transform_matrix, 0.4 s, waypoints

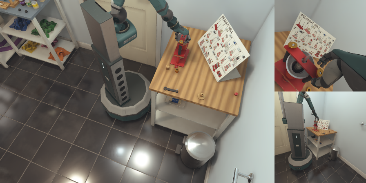R 329 -357 1010, 0 0 -100, 57 -82 0, 47, tips 15 16 124, 24 77 126, 7 77 125. Base. Camera -533 -1038 2125, 28 43 -86, 78 -62 -6
matrix: 0.819 0.574 0.000 0.329 0.574 -0.819 0.001 -0.357 0.001 -0.001 -1.000 1.010; gripper: 0.047; thumb: 0.015 0.016 0.124; index: 0.024 0.077 0.126; middle: 0.007 0.077 0.125
base: 0.000 0.000 0.000

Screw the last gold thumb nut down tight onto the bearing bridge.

matrix: 0.815 0.579 -0.002 0.321 0.579 -0.815 -0.001 -0.342 -0.002 0.000 -1.000 1.011; index: 0.024 0.078 0.126; middle: 0.007 0.078 0.125
